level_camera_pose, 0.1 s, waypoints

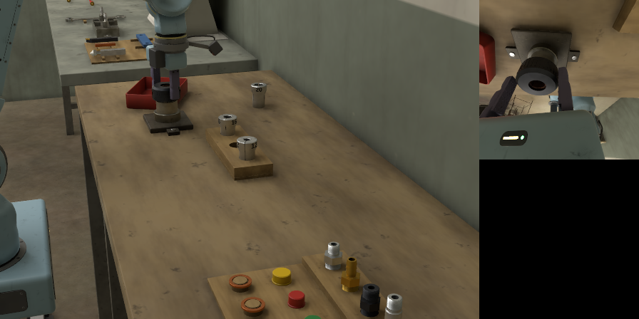R -138 411 1373, 0 100 -1, 54 -1 -84, 72. Camera 489, 0 38 93, 100 1 0
R465603593500600499554499416072

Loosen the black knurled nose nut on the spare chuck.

R465603594500600499557499418020
